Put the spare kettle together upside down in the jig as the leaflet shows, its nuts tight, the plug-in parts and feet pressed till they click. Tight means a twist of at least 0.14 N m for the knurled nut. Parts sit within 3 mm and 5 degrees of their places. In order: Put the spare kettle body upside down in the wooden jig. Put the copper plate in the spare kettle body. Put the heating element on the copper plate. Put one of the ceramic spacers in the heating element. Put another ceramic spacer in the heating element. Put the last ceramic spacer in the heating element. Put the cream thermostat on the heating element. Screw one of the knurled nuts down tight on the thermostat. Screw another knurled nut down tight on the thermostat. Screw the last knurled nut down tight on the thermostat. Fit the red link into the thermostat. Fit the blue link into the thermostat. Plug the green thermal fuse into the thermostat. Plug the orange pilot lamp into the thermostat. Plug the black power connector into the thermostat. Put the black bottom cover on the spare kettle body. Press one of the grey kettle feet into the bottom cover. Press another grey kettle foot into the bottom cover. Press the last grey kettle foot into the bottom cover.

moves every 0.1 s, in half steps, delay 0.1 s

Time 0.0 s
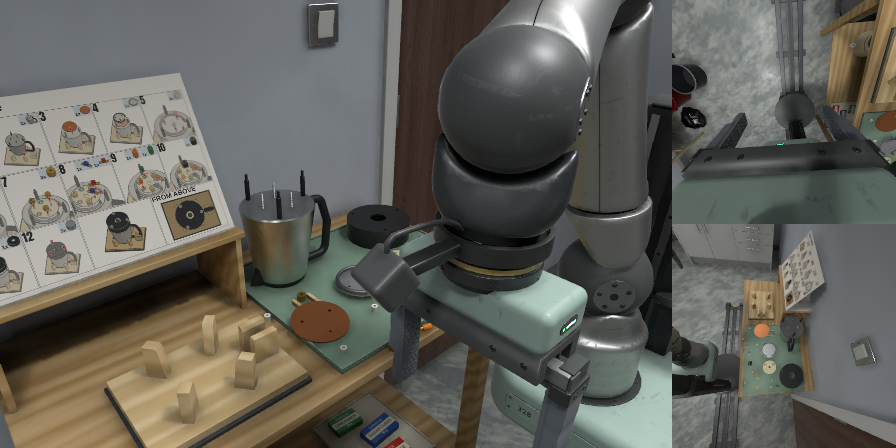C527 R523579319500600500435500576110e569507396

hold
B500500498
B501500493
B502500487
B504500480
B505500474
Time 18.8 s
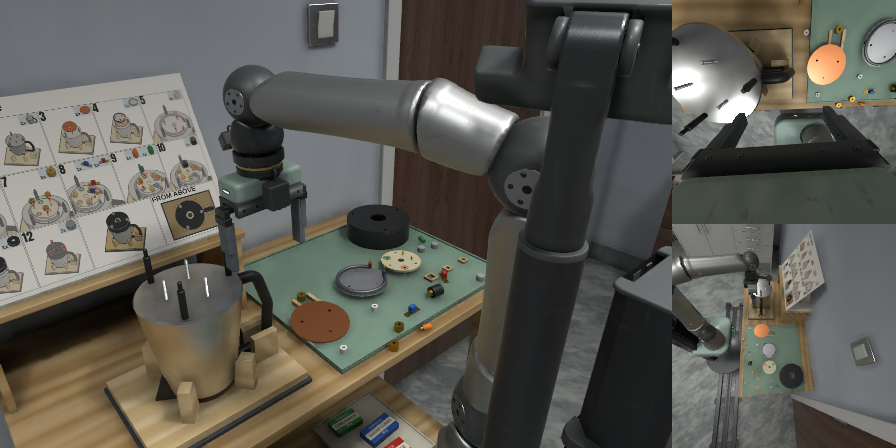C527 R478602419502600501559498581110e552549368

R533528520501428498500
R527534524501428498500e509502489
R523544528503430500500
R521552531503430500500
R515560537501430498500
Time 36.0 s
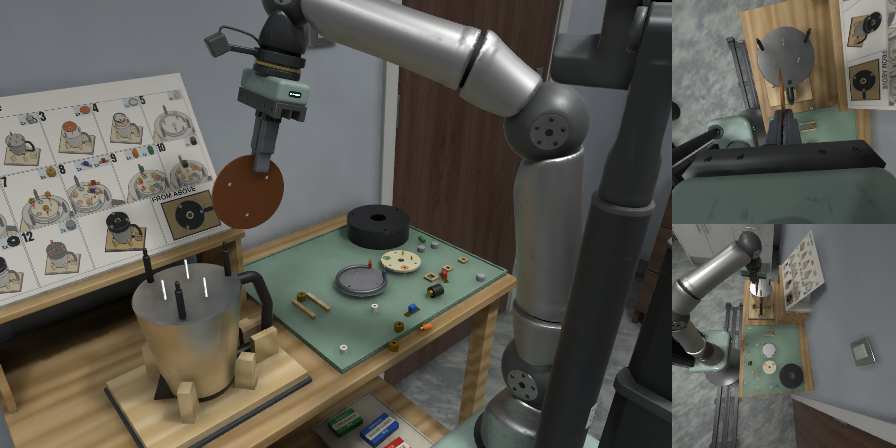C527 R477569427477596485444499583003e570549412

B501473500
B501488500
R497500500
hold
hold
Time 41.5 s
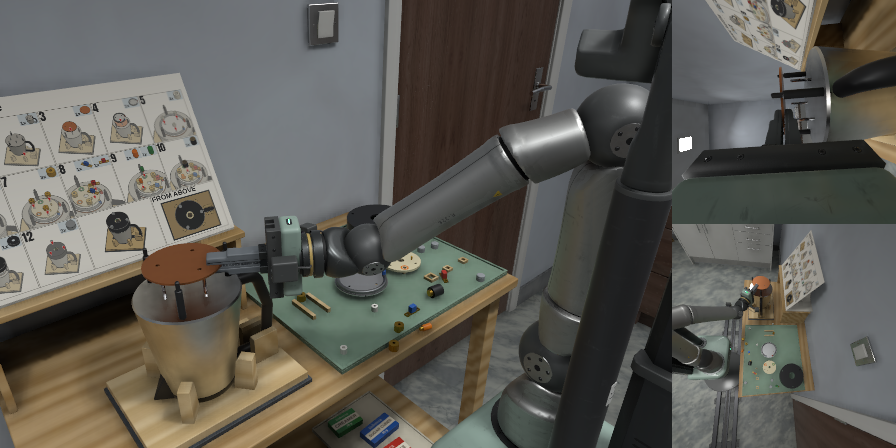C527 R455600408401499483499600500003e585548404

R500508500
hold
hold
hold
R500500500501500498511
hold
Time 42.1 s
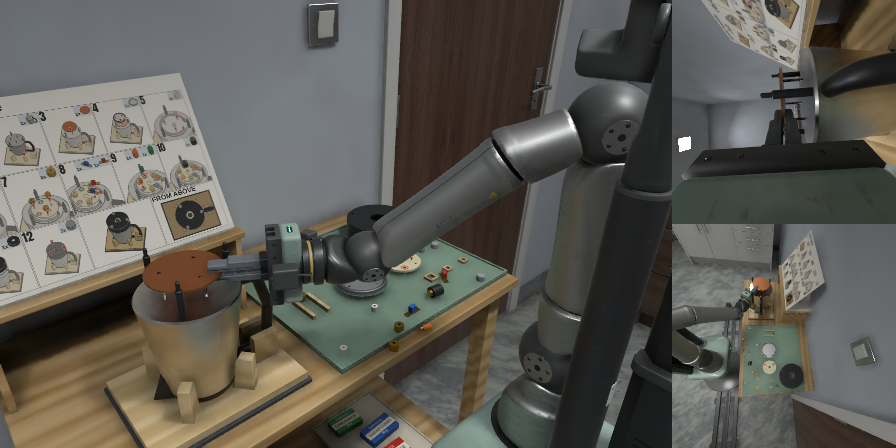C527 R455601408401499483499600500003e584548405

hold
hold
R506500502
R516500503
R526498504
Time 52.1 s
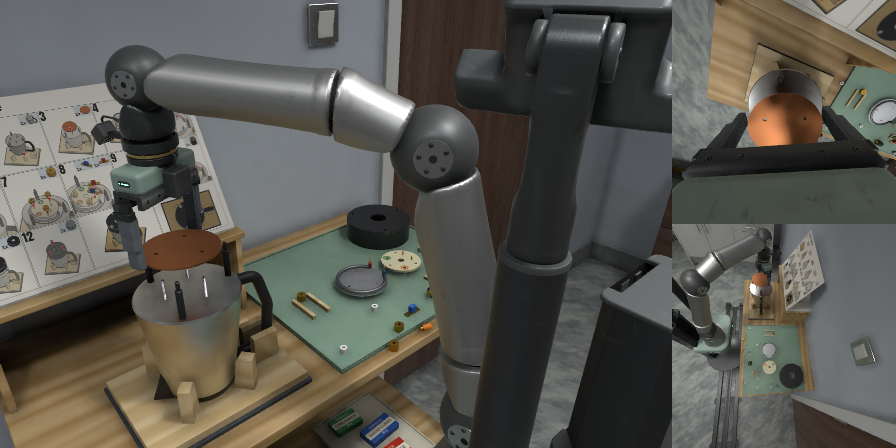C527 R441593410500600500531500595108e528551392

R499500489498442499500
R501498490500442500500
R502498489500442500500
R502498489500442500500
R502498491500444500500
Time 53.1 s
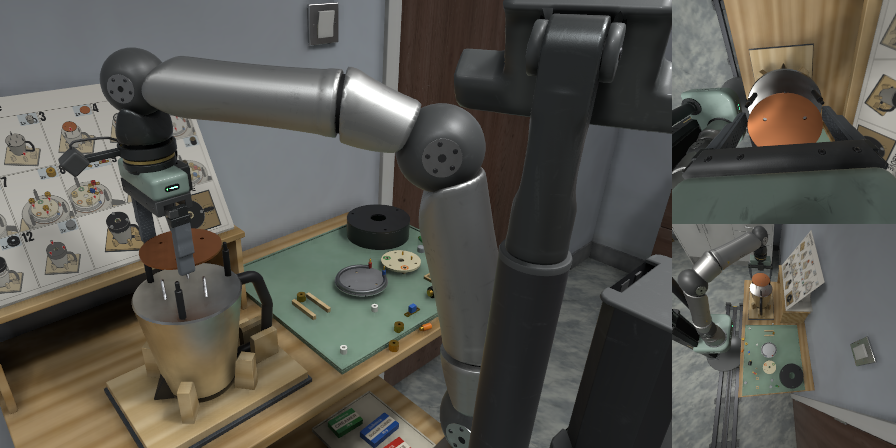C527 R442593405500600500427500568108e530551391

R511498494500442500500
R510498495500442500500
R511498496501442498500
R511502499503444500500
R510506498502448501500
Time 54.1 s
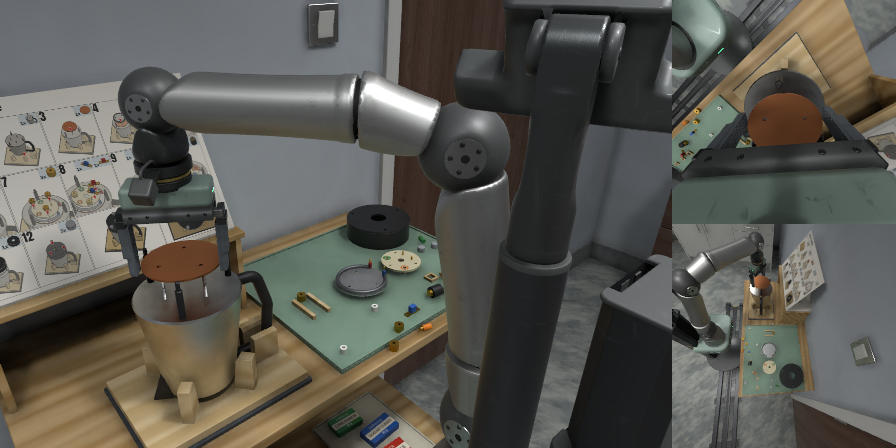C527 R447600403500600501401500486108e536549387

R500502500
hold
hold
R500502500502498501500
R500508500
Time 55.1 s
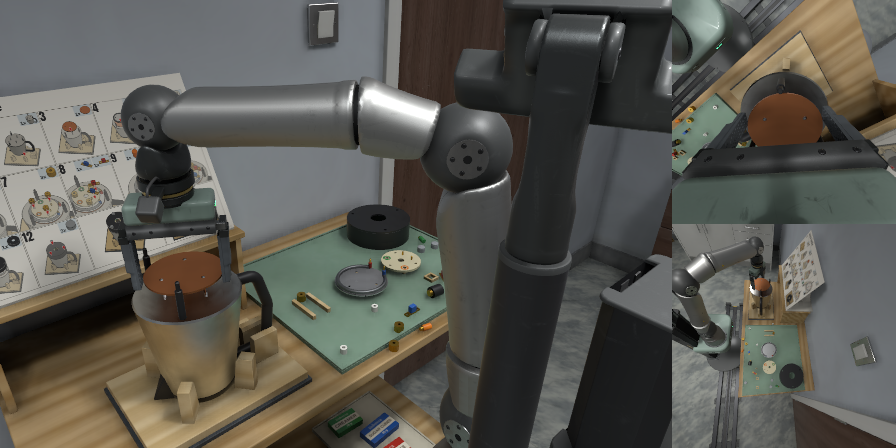C527 R447604403500600502401500485108e536549387

hold
hold
R500504500
R500512500
R500522500
R500524500
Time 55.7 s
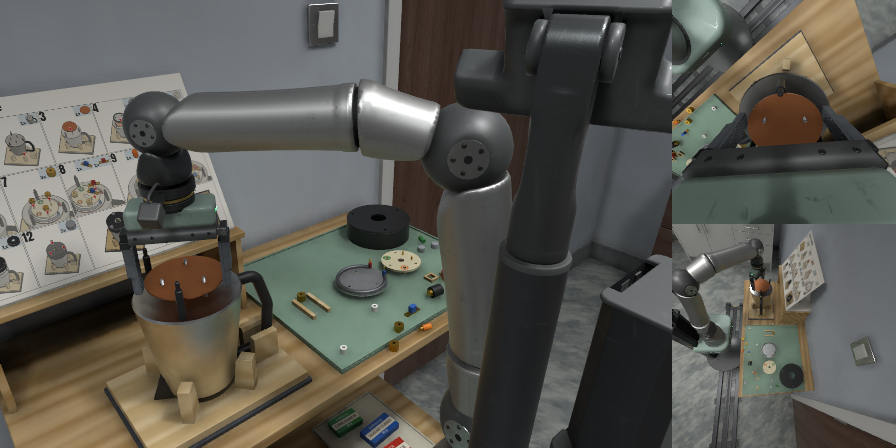C527 R447607403500600502401500485108e536549387

R500520500
R500512500
R500504500
hold
hold
R502502501500500500510
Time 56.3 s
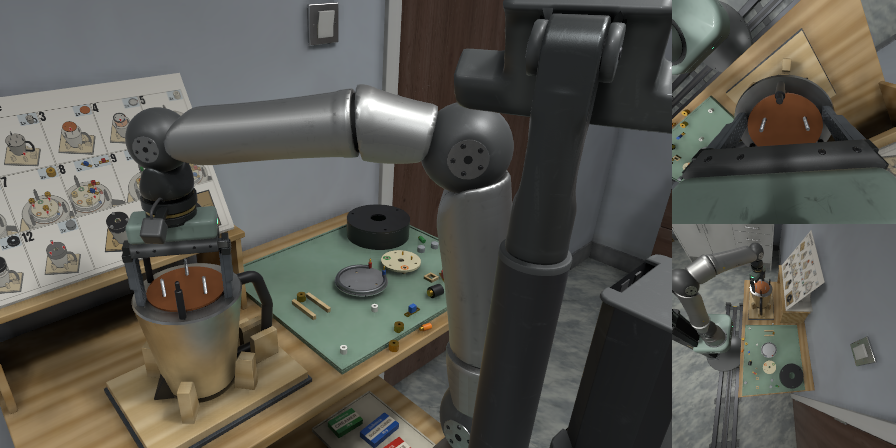C527 R447610403500600502401500485108e536549387

hold
R501498496
R501490490
R505466494
R510434506500504500500
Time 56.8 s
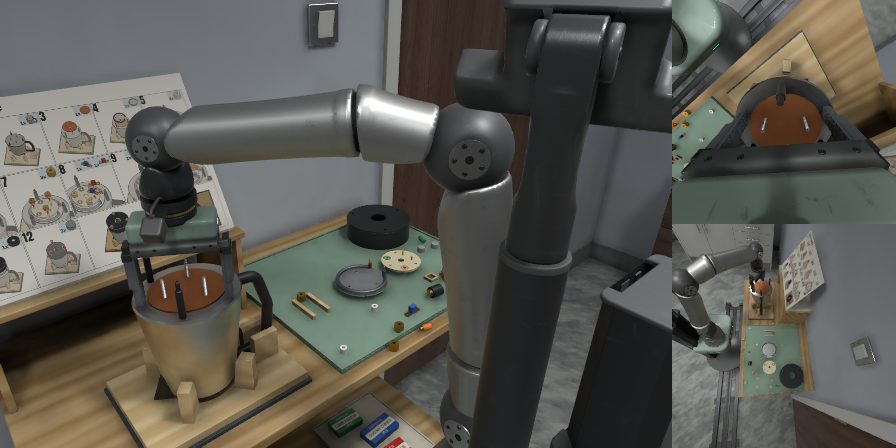C527 R447607402500600502401500485110e537549386

R529424533500512500500
R556440567500522500500
R576460590500530500500
R581480596500532500500
R581504596500532500500
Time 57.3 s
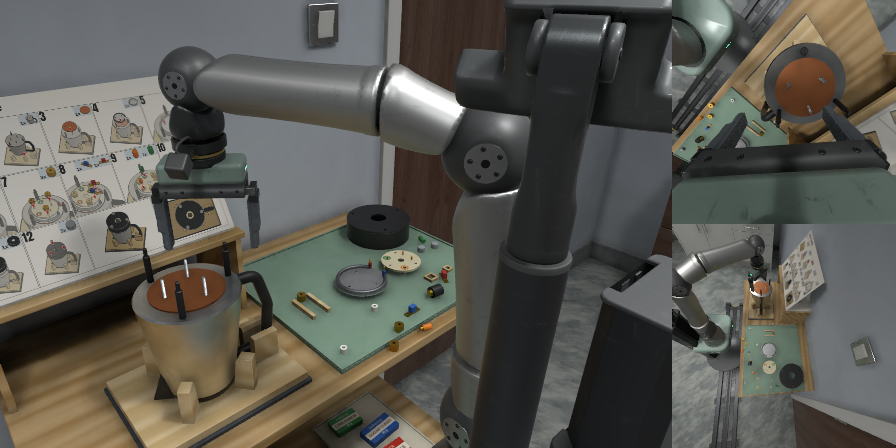C527 R461593418500600502400500503110e544548380

R578532594500532500500
R574554588500530500500
R568566583500528500500
R567572582501528498500
R568574580501528498500
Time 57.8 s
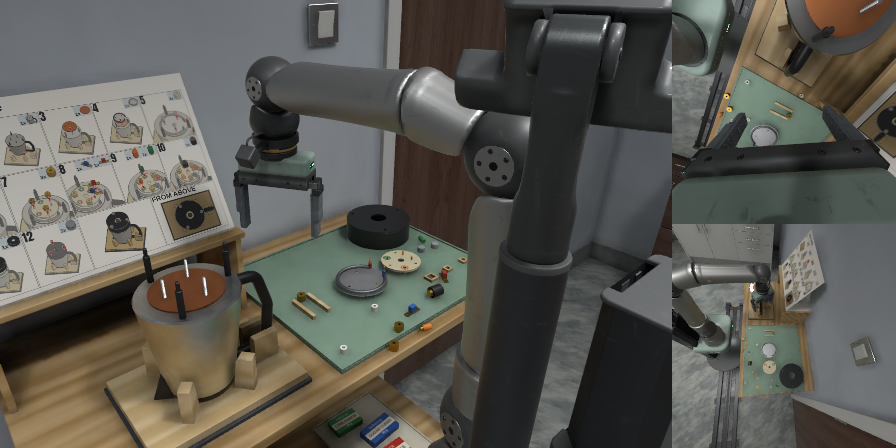C527 R482605443499600501405499532110e546548379

R568574580500526500500
R567574582500526500500
R568574583503528500500
R568572580503528500500
R562574572500524500500
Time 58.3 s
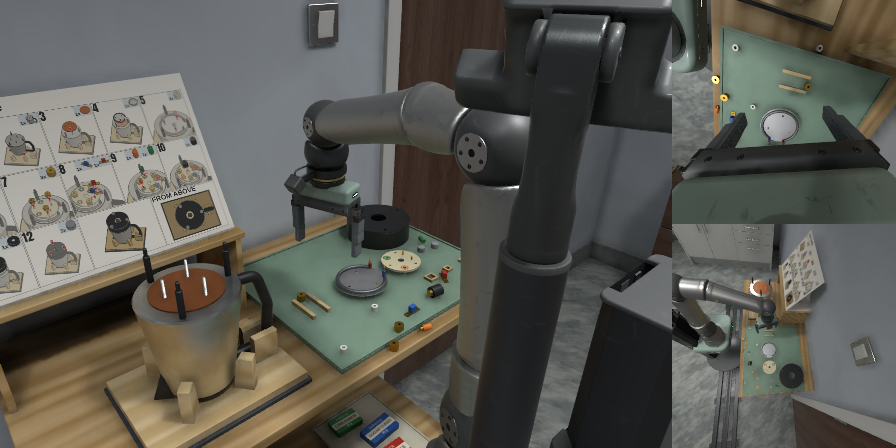C527 R501626465500600501417499556110e545549390

R553578564500522500500
R536568544501516498500
R516550522
R503530505
hold
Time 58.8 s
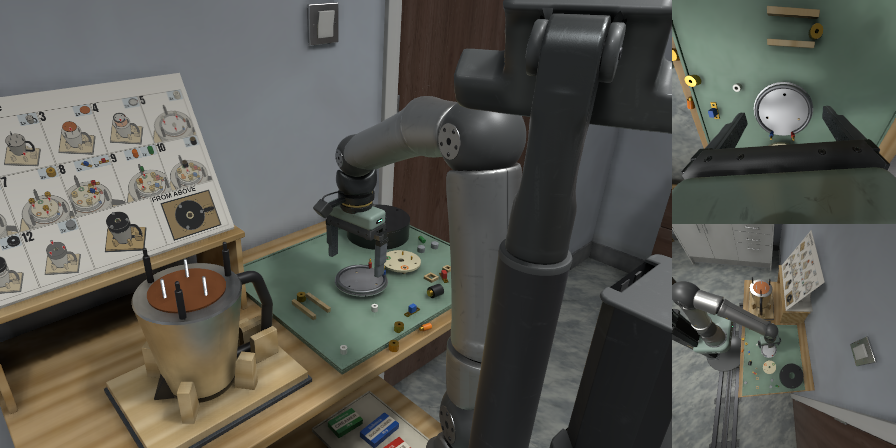C527 R511643478500600501426500567110e544551400

R500502500
hold
hold
R500510497499502502500
R501522496497502503500
R501532498e506504518
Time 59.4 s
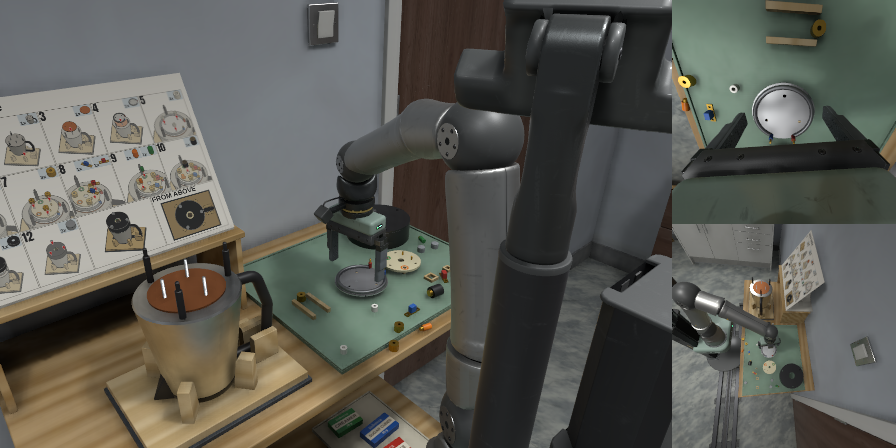C527 R511646477500600501426499568110e544551401

R502534501
R506526505
R508516507
R511508512
R511504512
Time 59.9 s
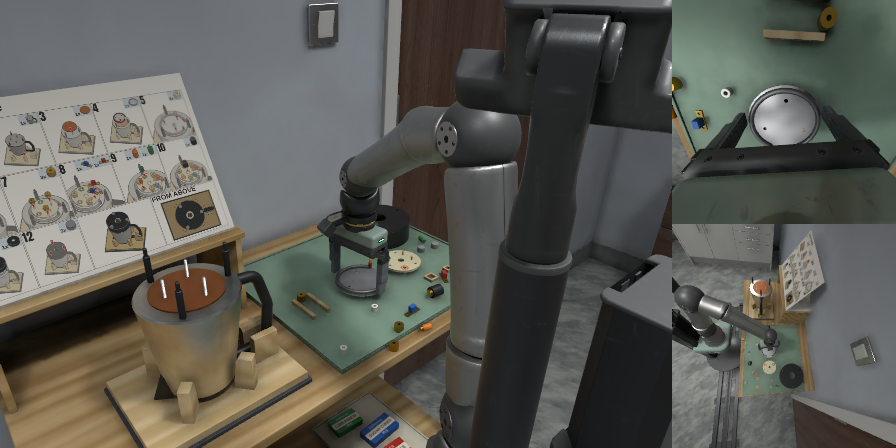C527 R512653478499600500426499568110e544552405

hold
hold
hold
R500500500500500500460
R500500500500500500460
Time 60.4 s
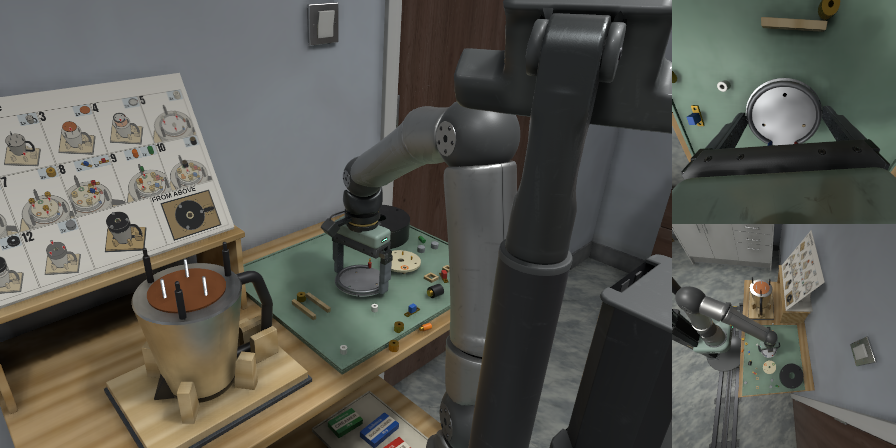C527 R513653480499600500426499568108e544552406

R500500500500500500460
R500500500500500500490
R500492500500500500490
R500478500500500500490
R495454496
R486426485
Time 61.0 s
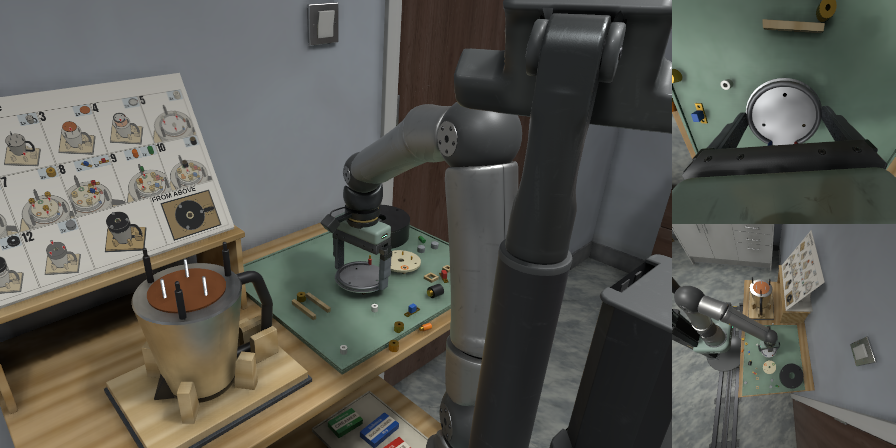C527 R513648479499600500426499568107e545551403

R469412468
R451414450
R440418438
R437420432498502499500
R435420431
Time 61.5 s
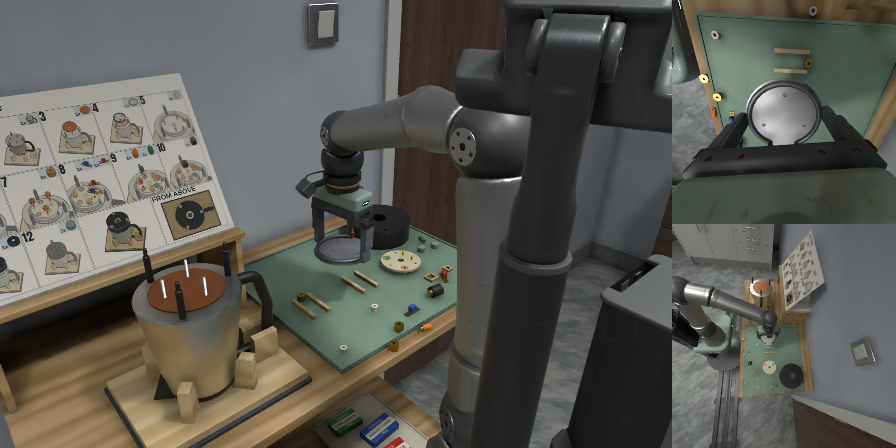C527 R500624465500600500427499568107e545548388

R433422431
R434420432
R434422432
R435422431500500500500
R437422432
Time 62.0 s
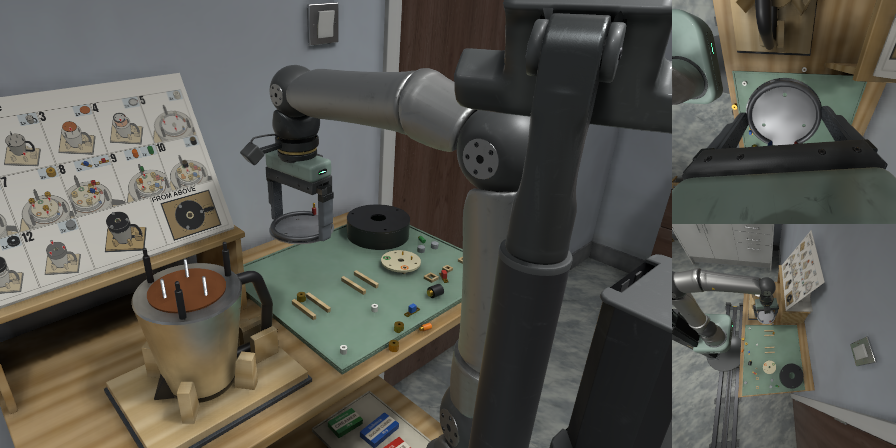C527 R480600444500600501427499568107e545548382

R435424431
R430430429
R426444423500502500500
R420466418
R417488412
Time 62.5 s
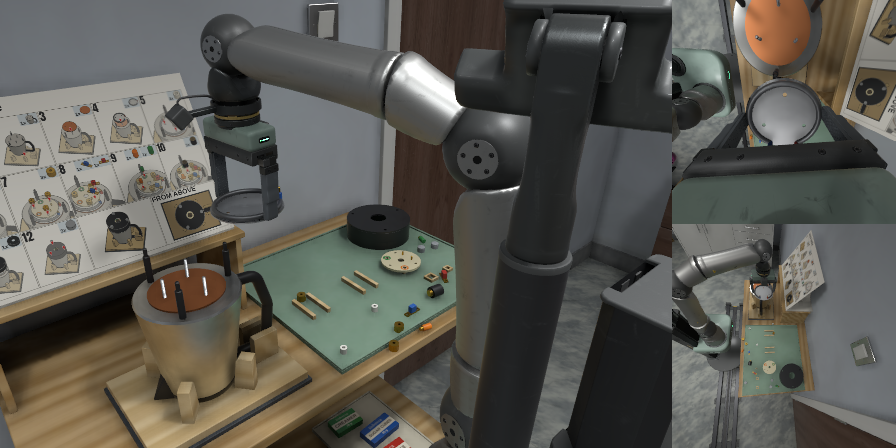C527 R462585425500600501428499569107e540549386

R417506412499500502500
R431530427
R453562451
R476568476
R492552491
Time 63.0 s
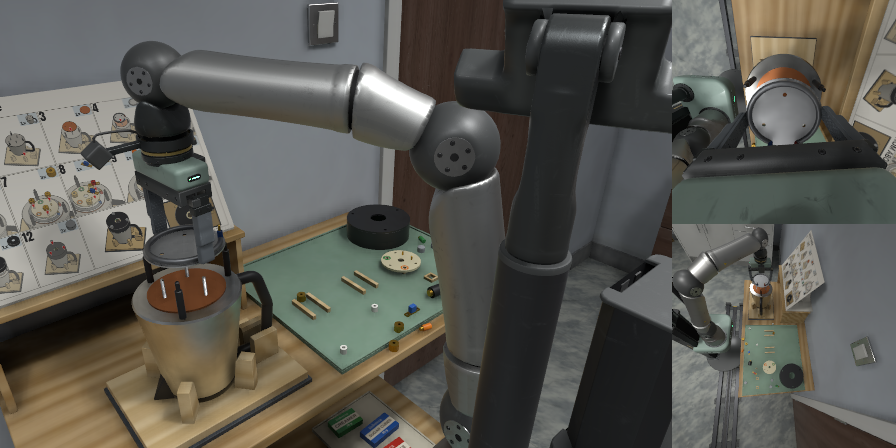C527 R446597408500600500428500569107e533550390

R500528500
R502510501
R502502501
hold
hold
R500502500500502500500
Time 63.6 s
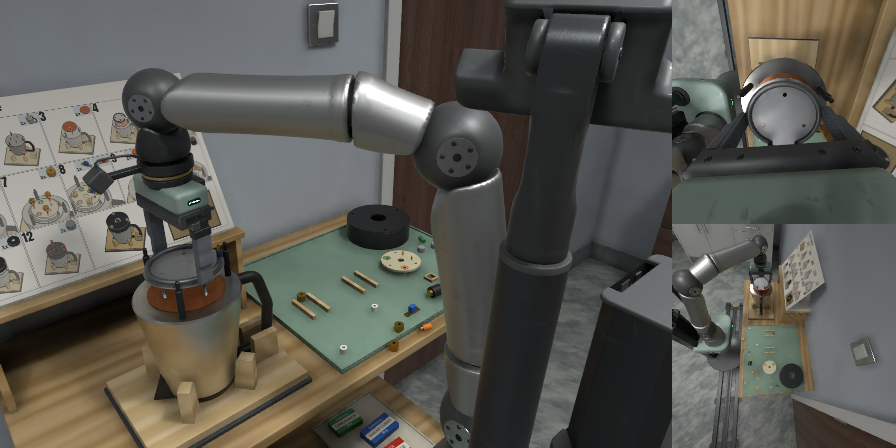C527 R446600408500600500428499569107e534550389

R500502500500504500500
R497502500500504500500
R497502500
R500504500500502500500
R501506498
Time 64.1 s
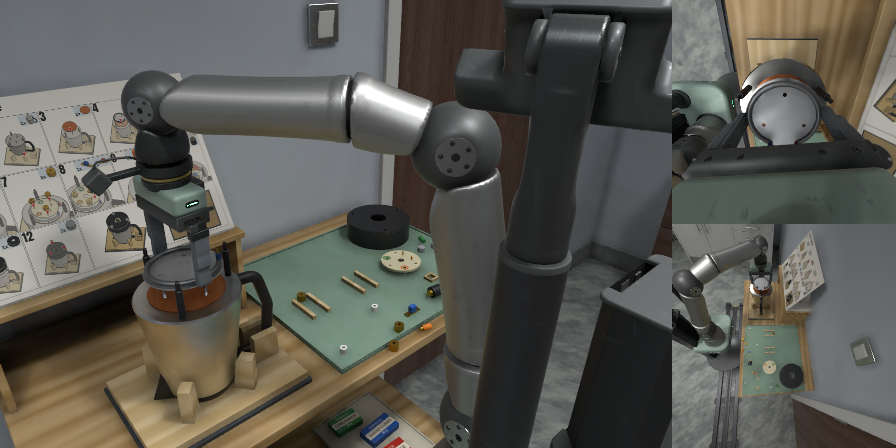C527 R445601408500600500430499571107e534550389

R500506500
R500506500
R500506500
R500506500
hold
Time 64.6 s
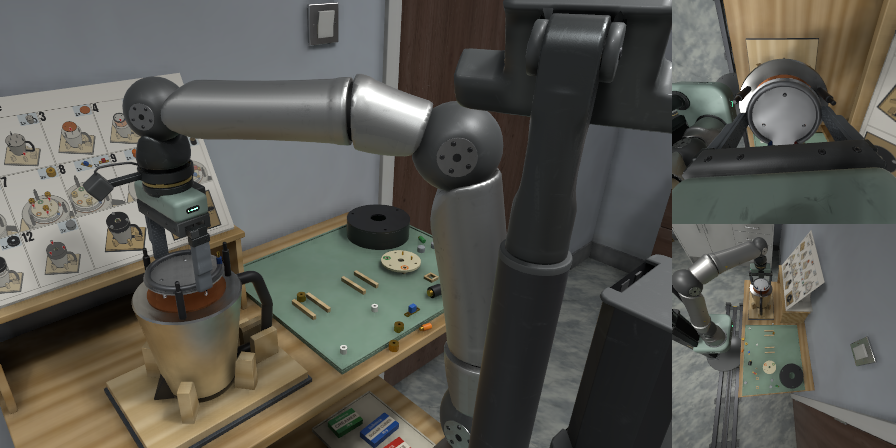C527 R445602408500600500430499571107e534550389

hold
hold
R500506500
R500512500
R500520500
R500524500
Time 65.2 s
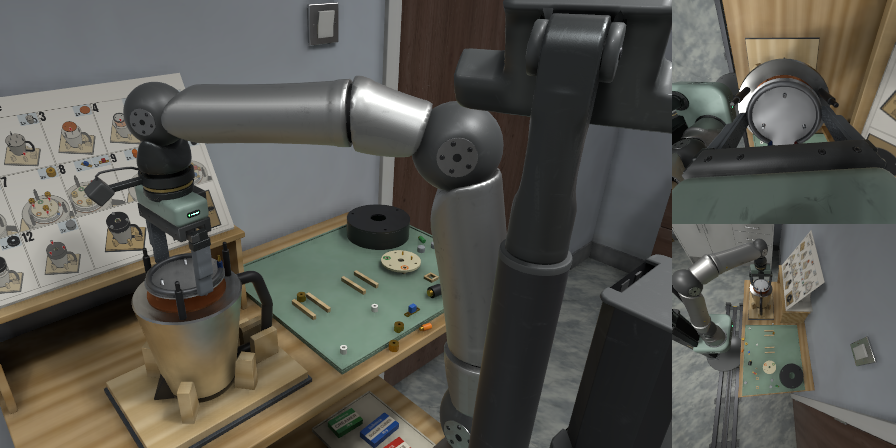C527 R445605408500600500430499571107e534550389

R500520500
R500514500
hold
hold
hold
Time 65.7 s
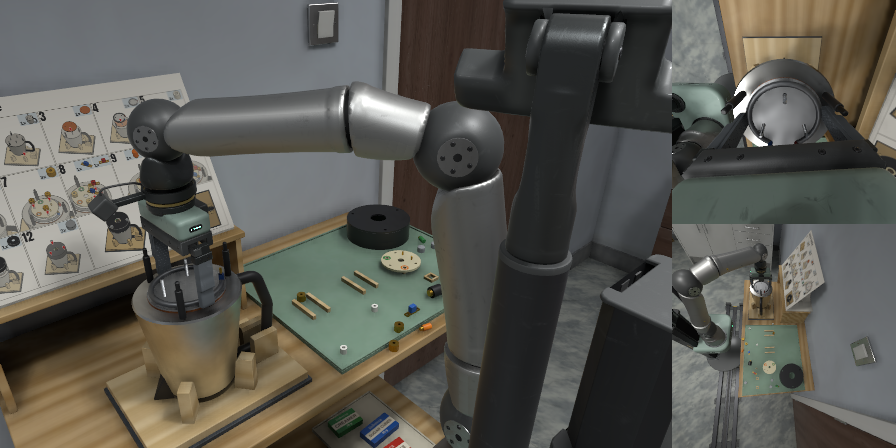C527 R446609408500600500430499571107e534550389

R500500500500500500510
hold
R500492500
R500480500
R500456500
R502428501
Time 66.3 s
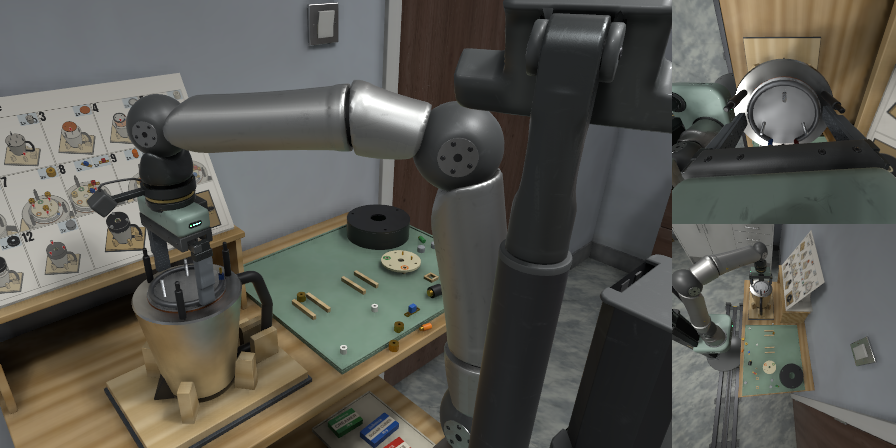C527 R446605408500600500430499571110e534550389

R524436515
R557476538500502500500
R579514552
R585540558498504499500
R586554559
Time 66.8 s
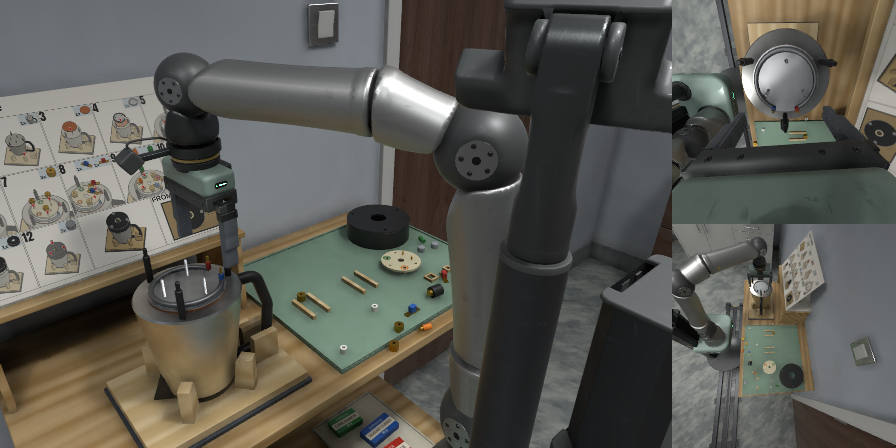C527 R459598417499600500431499572110e543548381

R588558560500502500500
R588556557501504498500
R588556557501504498500
R588558557
R588556557500502500500
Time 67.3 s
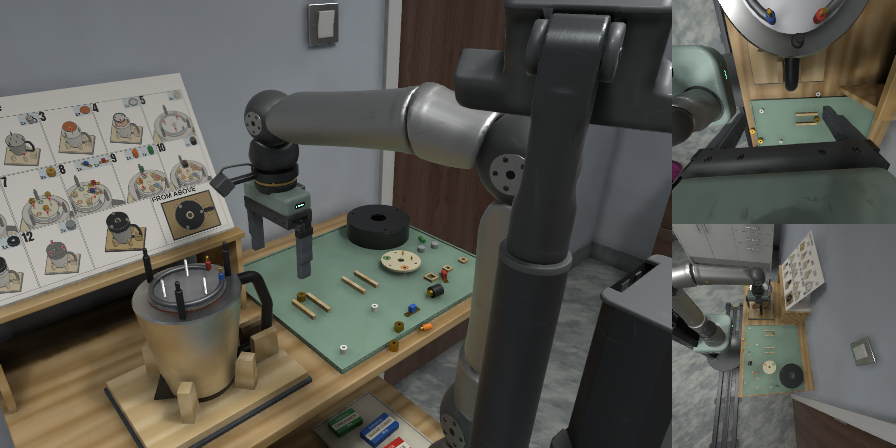C527 R483614433499600500433500574110e550548372

R585556558501504498500e498500493
R585556558501504498500
R586556559
R586556559500502500500
R577558551501504498500
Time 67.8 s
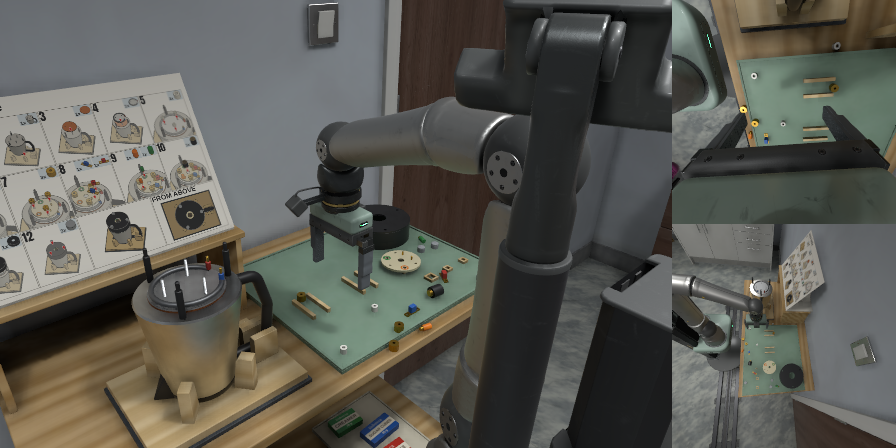C527 R510632451499600499435500576110e550548374

R564564542
R542558528
R519544514
R506524502
R500510500
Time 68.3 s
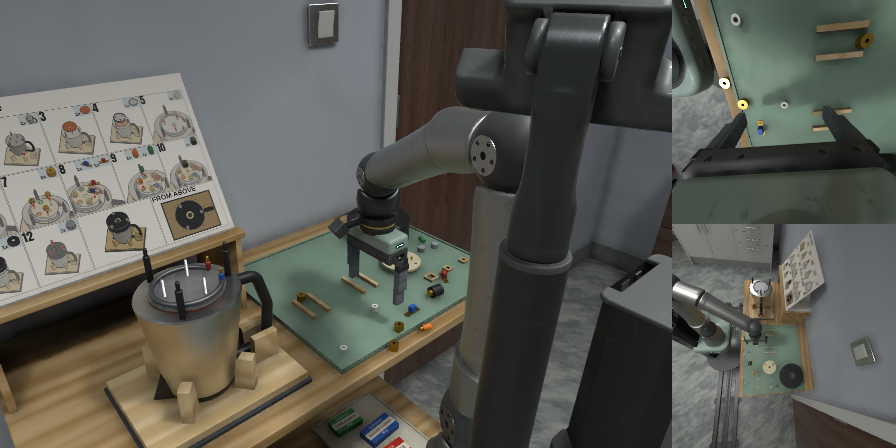C527 R520645458500600500436500577110e549548381

hold
hold
hold
R500510500500500500460
R500520500499500502460
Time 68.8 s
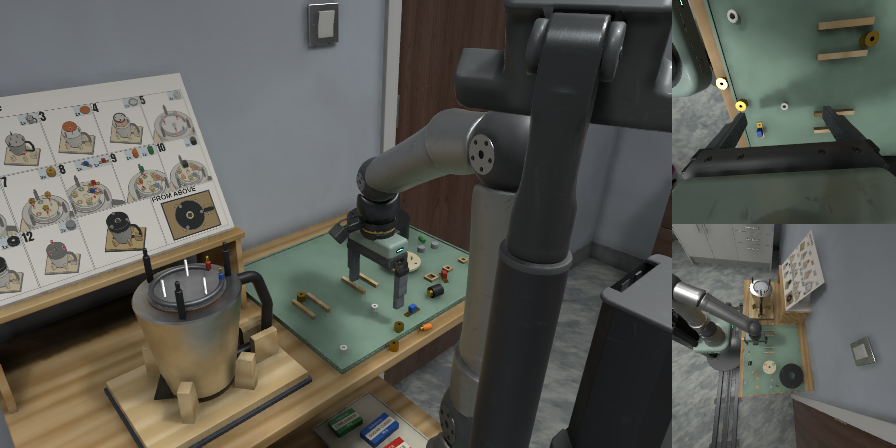C527 R519646458500600500436500577105e548548382

R500528500499500502460
R500532500500500500460
R500530500500500500460
R500522500500500500488
R500512500
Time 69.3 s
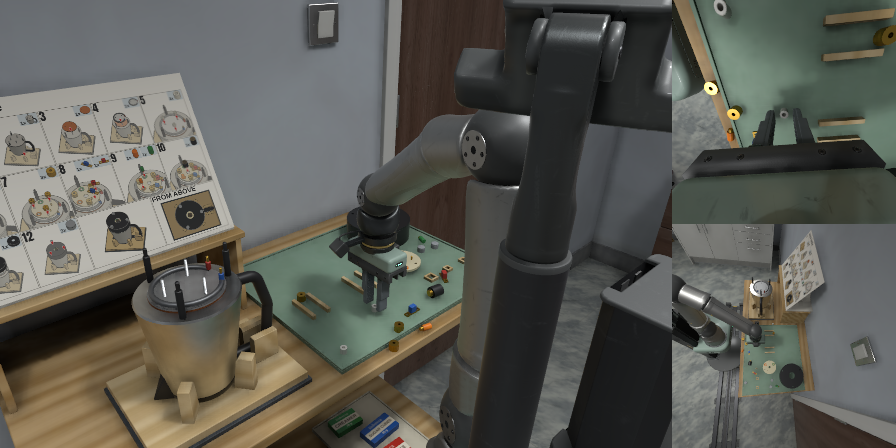C527 R519654458500600499436500577024e547548386

hold
hold
hold
R500500500500500500476
hold
hold
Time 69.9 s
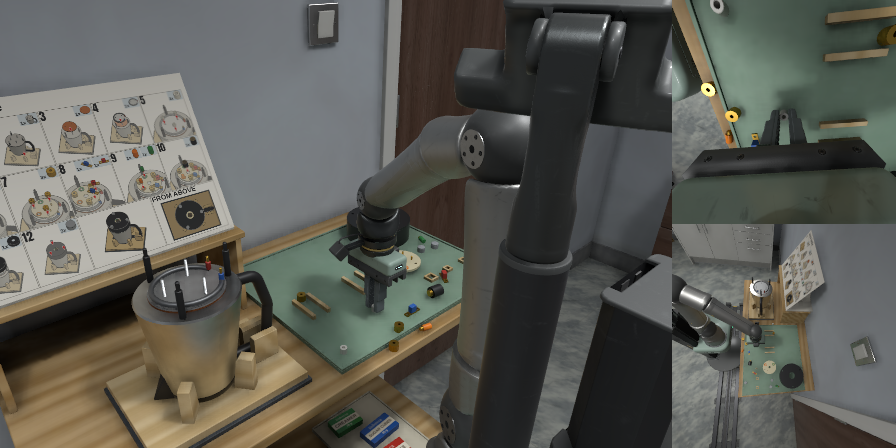C527 R519654458500600500436500577012e547548386

hold
R500490500
R500476500
R491452495
R475424489
R450410481500502500500
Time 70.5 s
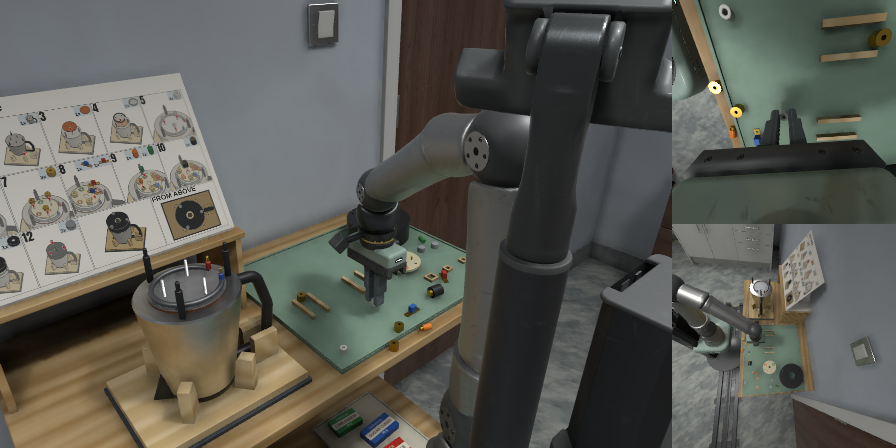C527 R518646457500600500436500577012e549548380

R424416471
R409422464
R404424462
R402422460
R404424462
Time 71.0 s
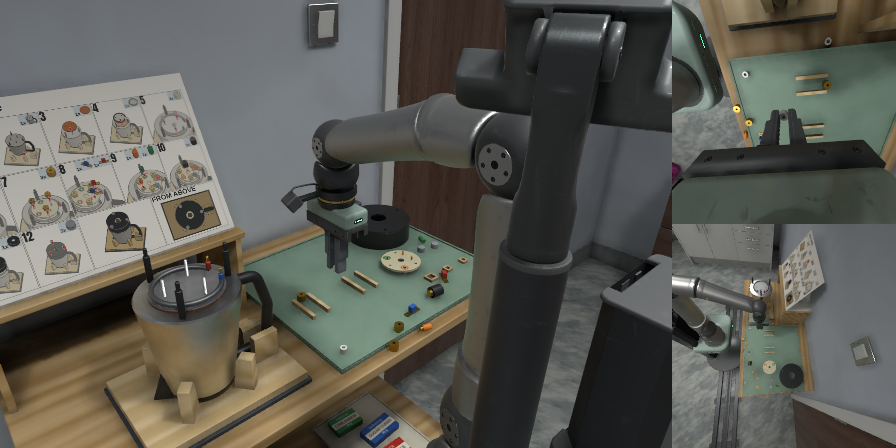C527 R495623448500600500437500578012e548548377

R404424462
R404424462
R404426462500502500500
R404426462
R404432452
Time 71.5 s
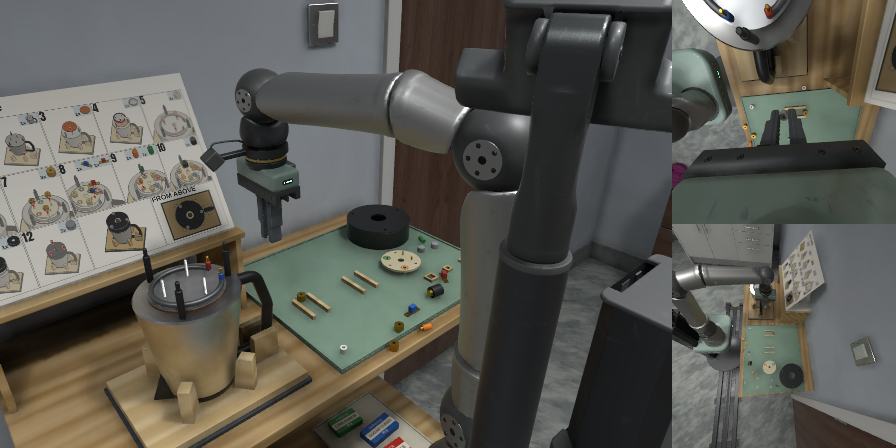C527 R466599436500600500438500578012e541548386

R409444434
R416462417
R425480401499502502500
R437502398
R449524409
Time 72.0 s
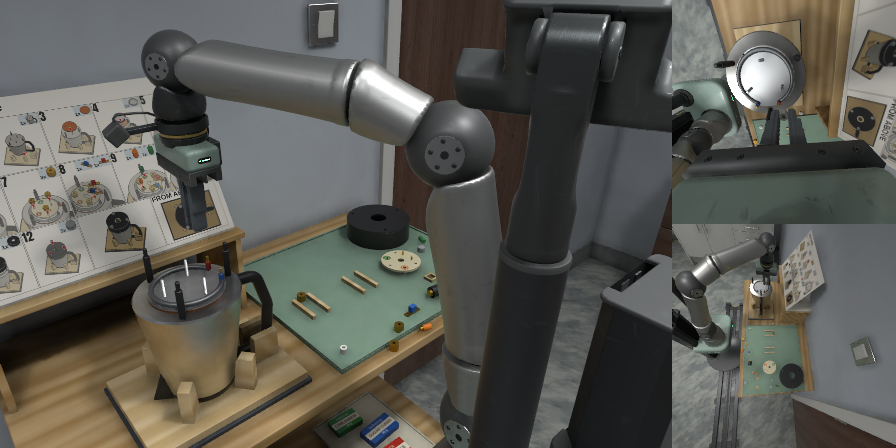C527 R446590415500600500438500579012e530551392

R467536437
R485538471
R495528493
R500512500
R502502501
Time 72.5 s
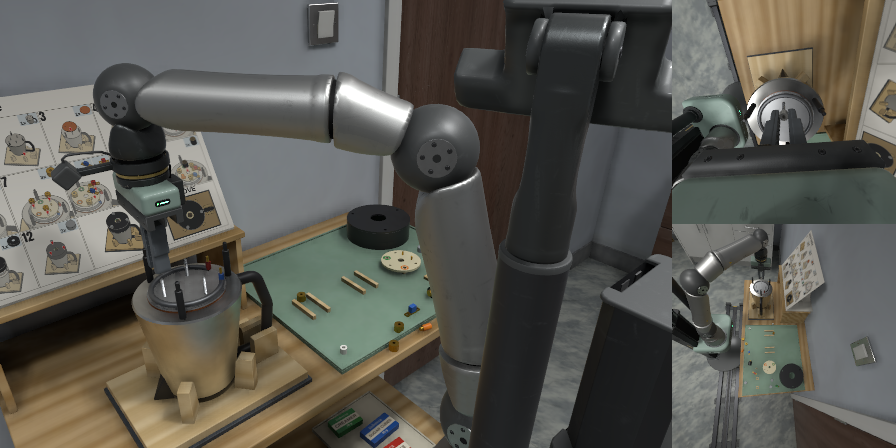C527 R439598404500600500438500579012e529551391

hold
hold
R500506500
R498512499
R498512499
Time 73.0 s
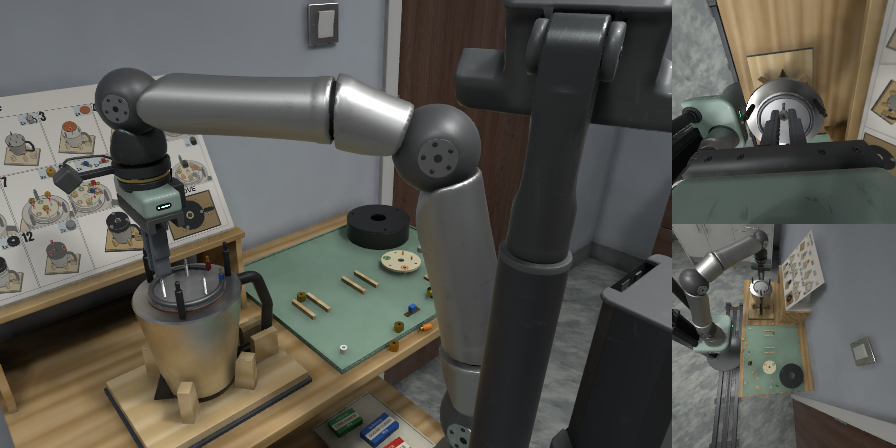C527 R439599404500600500438500579012e529551391

R500510500
R500508500
R500506500
R500504500
hold
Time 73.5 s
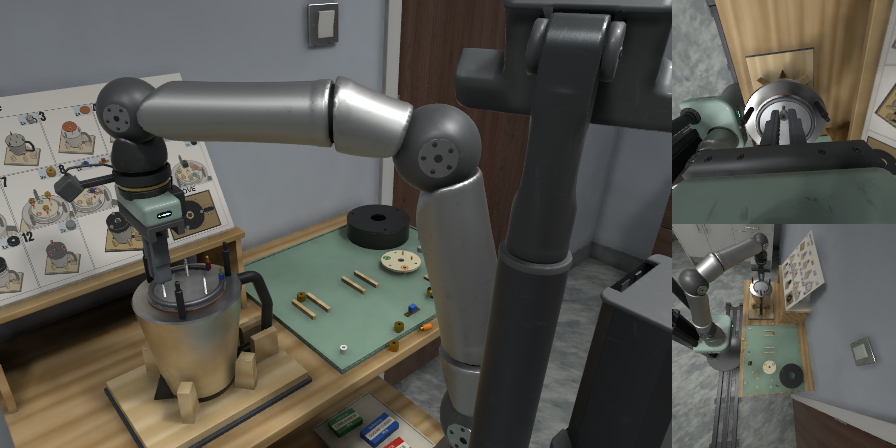C527 R439602404500600500438500579012e529551391

hold
R500512500
R500522500
R500524500
R500520500
R500512500
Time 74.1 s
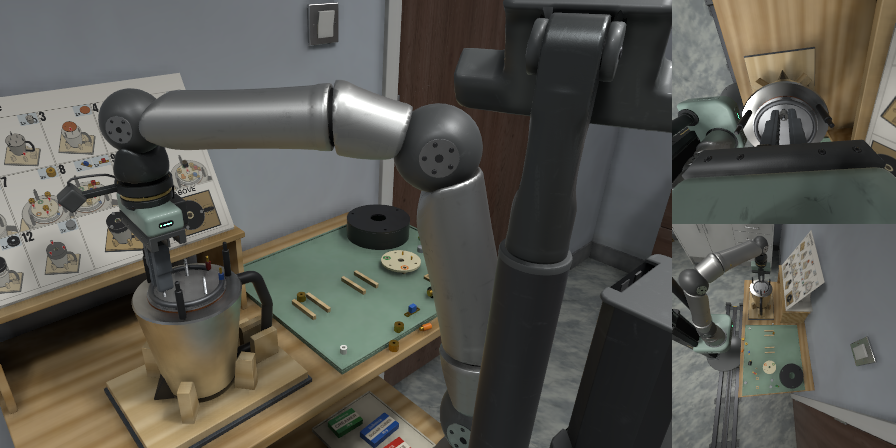C527 R439606404500600500438500579012e529551391

hold
hold
R500500500500500500510
R500500500500500500506
hold
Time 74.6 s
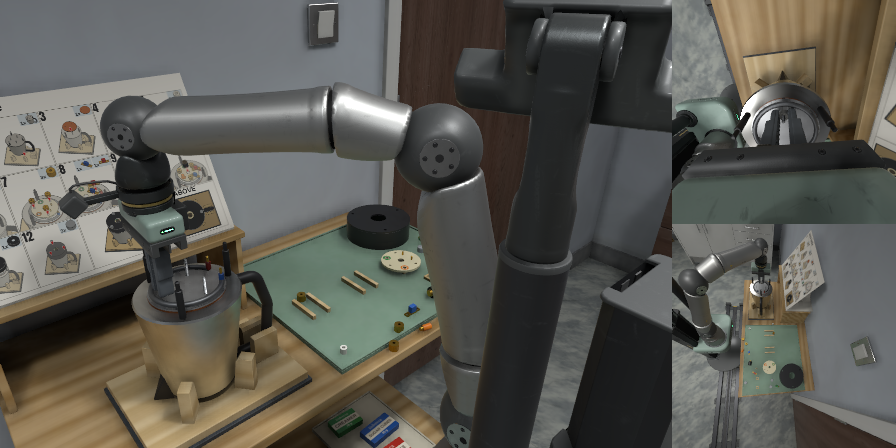C527 R439607404500600500438500579020e529551391

hold
R500498500
R500486500
R500470500
R502442504
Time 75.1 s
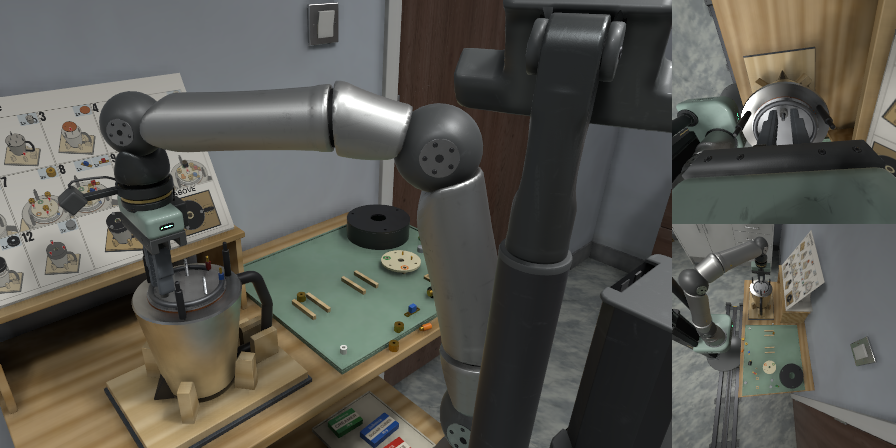C527 R439603404500600500438500579018e529551391

R507420514499500502500
R524420542495500506500
R539436571492498509500
R549478587491498511500
R548522589490498512500
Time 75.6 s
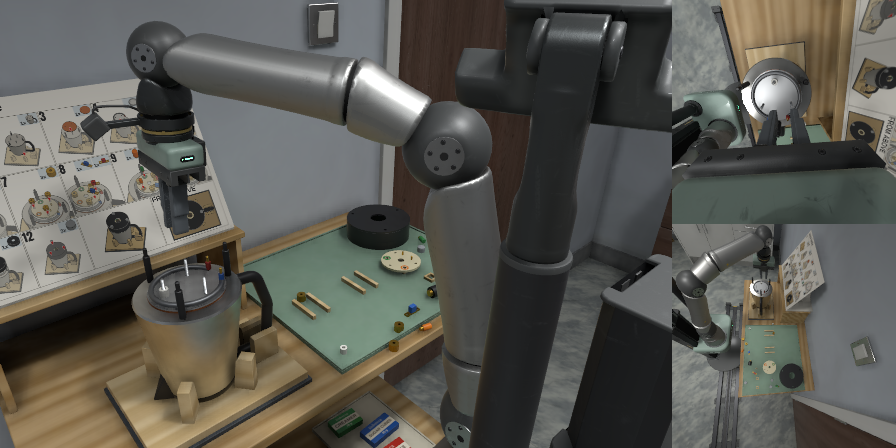C527 R447587418493600494438500578018e534550391

R546556585490500512500
R542576576491500511500
R541584572494498510500
R541586572494498510500
R539584571492500509500
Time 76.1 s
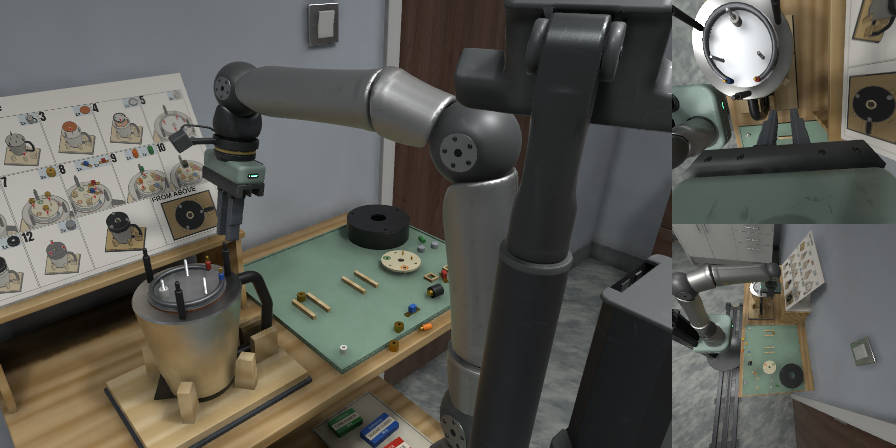C527 R459607439483597485436500577018e540549391

R538584570492500509500
R532582557493500508500
R524576542498500506500
R513558525500500503500
R505538510
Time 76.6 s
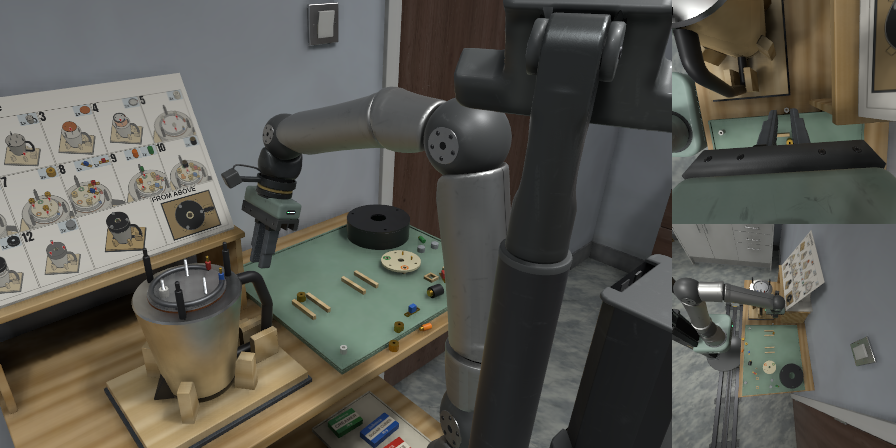C527 R467628453477595480436500577018e539551399

R502518501500500500500
hold
R500500500
hold
R498502499500500500506
R500510500e505502507
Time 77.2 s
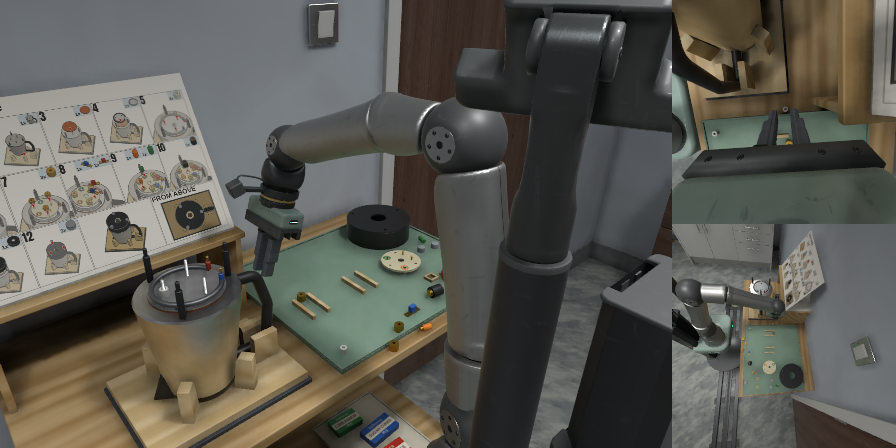C527 R467631453476595480436500577023e539551400

R500524500
R500542500
R498556499
R500564500
R499568502
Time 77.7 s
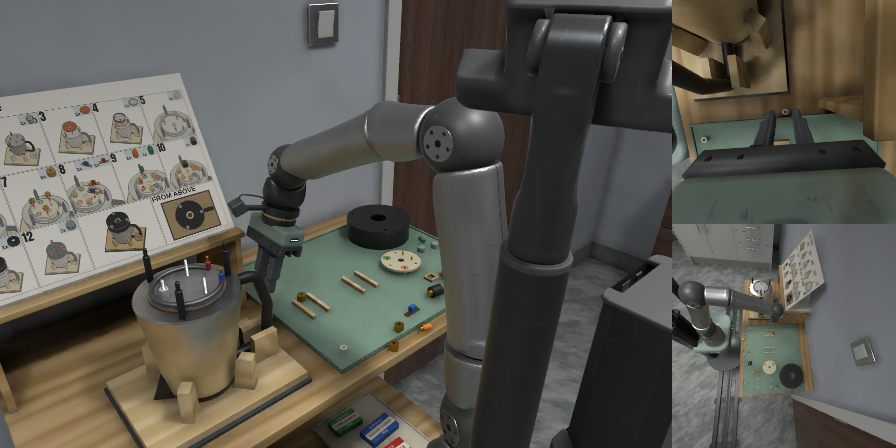C527 R467643453476595480436500577024e538552404

R500560500
R500552500
R498538499
R500522500
R500510500
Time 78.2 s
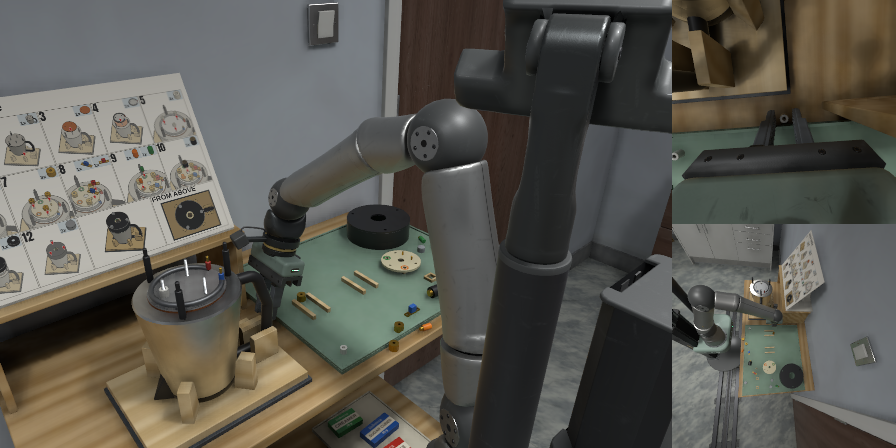C527 R466656453476595480436500577024e536554409

R500504500
hold
hold
R500500500500500500476
hold
hold
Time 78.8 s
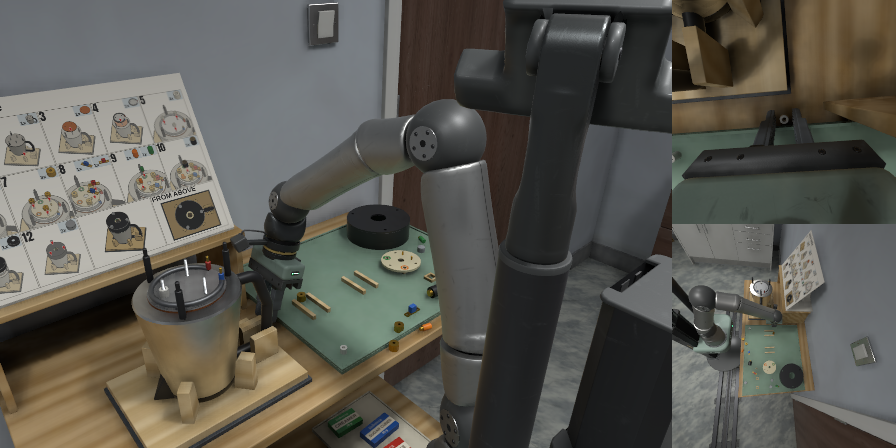C527 R466656453476595480436500577012e535554410

hold
R500496500
R500484500
R500464500
R500432500
